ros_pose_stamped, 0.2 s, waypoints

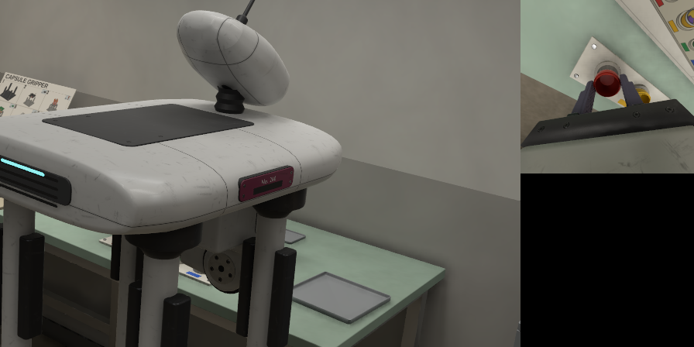R 538 578 917, 0 -1 -100, 77 -64 0, 45. Base. Camera -848 -763 1610, 80 54 -26, 58 -81 10
pose: {position: {x: 0.5382, y: 0.5778, z: 0.9166}, orientation: {x: 0.905, y: 0.425, z: -0.004, w: 0.003}}
gripper: {position: 0.0449}
base: {forward: 0.0000, left: 0.0000, turn_left: 0.000}

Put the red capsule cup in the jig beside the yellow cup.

pose: {position: {x: 0.5389, y: 0.5771, z: 0.9164}, orientation: {x: 0.905, y: 0.425, z: -0.002, w: 0.000}}
gripper: {position: 0.0429}
base: {forward: 0.0001, left: -0.0004, turn_left: 0.000}
